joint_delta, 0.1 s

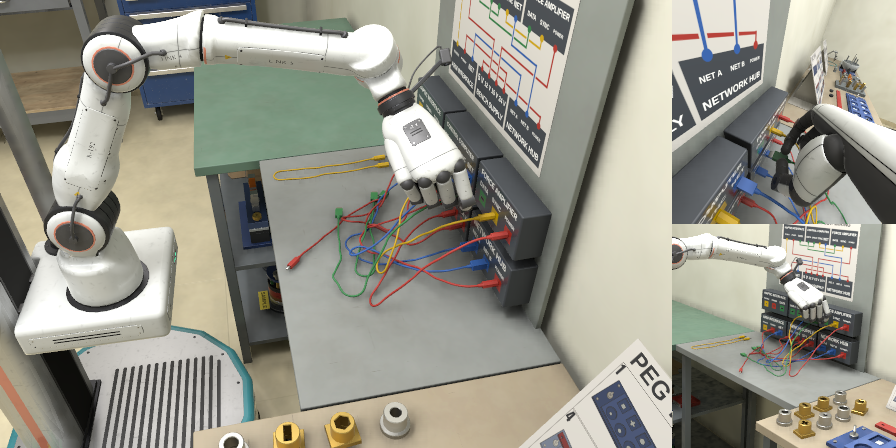R joints 5 19 80 -58 69 81, 750 -172 168, 36 3 -93, 10 -100 0, 1, tips 26 51 155, 27 82 157, 9 64 88, -14 62 79, -32 59 72. Torso joints 320. Base. Camera 427 -954 775, 11 78 -62, 99 -16 -3

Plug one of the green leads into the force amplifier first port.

R501484521501497502499t504518490i502483490m500501500r499500500l500501499 B500500500
